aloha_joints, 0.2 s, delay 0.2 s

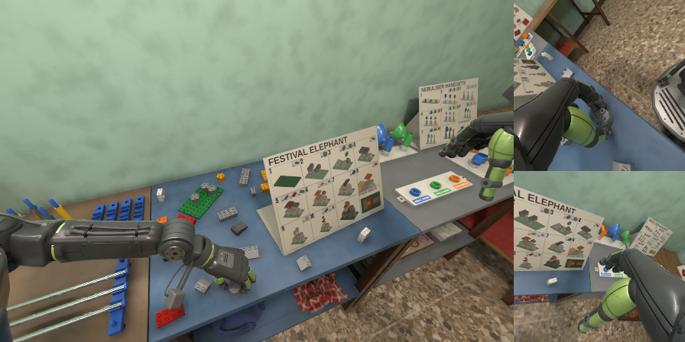R joints 91 67 -55 114 -102 96 -138, 451 -308 356, -1 0 -100, 100 1 -1, 96, tips 15 -12 123, 21 106 124, 4 106 125, -13 107 122, -28 104 102. L joints 61 58 -92 126 70 -42 -14, 311 107 22, 0 0 -100, -15 99 0, 28, tips 15 -25 124, 24 -68 125, 7 -69 125, -10 -40 66, -22 -39 59. Torso joints 399. Base. Camera 106 13 598, 75 13 -65, 17 -99 0
[1.071, 1.009, -1.613, 2.204, 1.220, -0.732, -0.245, 0.29, 0.015, -0.025, 0.124, 0.024, -0.068, 0.125, 0.007, -0.069, 0.125, -0.010, -0.040, 0.066, -0.022, -0.039, 0.059, 1.589, 1.165, -0.963, 1.985, -1.772, 1.684, -2.413, 1.00, 0.015, -0.012, 0.123, 0.021, 0.106, 0.124, 0.004, 0.106, 0.125, -0.013, 0.107, 0.122, -0.028, 0.104, 0.102, 0.399, 0.000, 0.000, 0.000]

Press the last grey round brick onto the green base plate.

[1.089, 1.019, -1.602, 2.224, 1.238, -0.750, -0.239, 0.09, 0.018, -0.052, 0.115, 0.022, -0.055, 0.121, 0.006, -0.057, 0.120, -0.010, -0.040, 0.061, -0.021, -0.040, 0.056, 1.589, 1.166, -0.963, 1.985, -1.772, 1.684, -2.413, 1.00, 0.015, -0.012, 0.123, 0.021, 0.106, 0.124, 0.004, 0.106, 0.125, -0.013, 0.107, 0.122, -0.028, 0.104, 0.102, 0.399, 0.000, 0.000, 0.000]
